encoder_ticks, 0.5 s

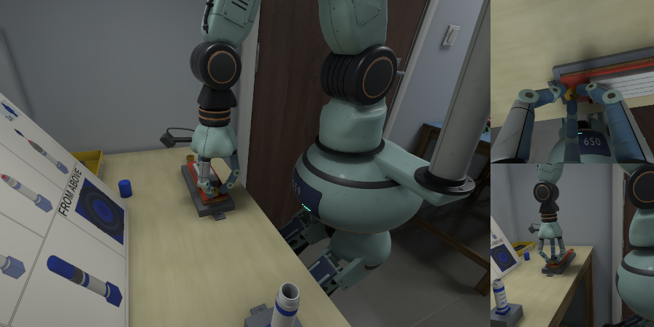R joints -6 14 138 -3 18 133, 288 36 51, 0 0 -100, -55 -83 0, 20, tips 0 -19 146, 15 7 146, -16 8 147. Torso joints 200. Base. Camera 360 469 337, -27 -85 -45, -96 27 7
1976,2204,3622,2010,2249,3563,20,0,-19,146,15,7,146,-16,8,147,200,0,0,2048

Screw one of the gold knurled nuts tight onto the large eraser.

1979,2194,3620,2025,2262,3291,24,0,-21,146,17,9,146,-18,9,147,200,0,0,2048
